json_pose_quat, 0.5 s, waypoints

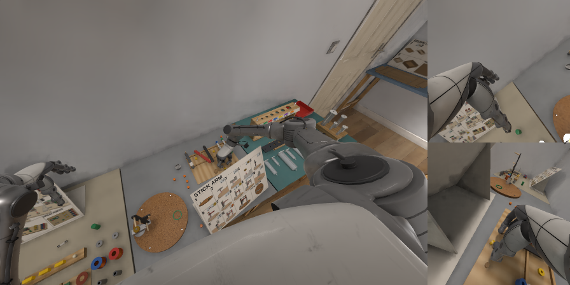R 497 -277 46, -22 1 -98, -14 99 4, 12, tips 16 31 122, 18 72 123, 6 47 79, -11 44 71. L 501 356 375, 0 0 -100, -100 0 0, 104, tips 9 10 133, 25 -112 135, 6 -113 135, -11 -113 131. Base. Head -24 52. Camera 124 -31 852, 56 -25 -79, -41 -91 0
{"right": {"position": [0.497, -0.277, 0.046], "rotation": [0.111, 0.073, -0.991, -0.011], "gripper": 0.012, "thumb": [0.016, 0.031, 0.122], "index": [0.018, 0.072, 0.123], "middle": [0.006, 0.047, 0.079], "ring": [-0.011, 0.044, 0.071]}, "left": {"position": [0.501, 0.356, 0.375], "rotation": [0.000, -0.706, 0.708, 0.002], "gripper": 0.104, "thumb": [0.009, 0.010, 0.133], "index": [0.025, -0.112, 0.135], "middle": [0.006, -0.113, 0.135], "ring": [-0.011, -0.113, 0.131]}, "base": [0.000, 0.000, 0.000], "head": [-0.420, 0.908]}

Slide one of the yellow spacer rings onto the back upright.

{"right": {"position": [0.490, -0.273, 0.028], "rotation": [0.205, -0.095, -0.974, -0.023], "gripper": 0.015, "thumb": [0.016, 0.029, 0.123], "index": [0.018, 0.073, 0.124], "middle": [0.007, 0.047, 0.080], "ring": [-0.011, 0.043, 0.071]}}
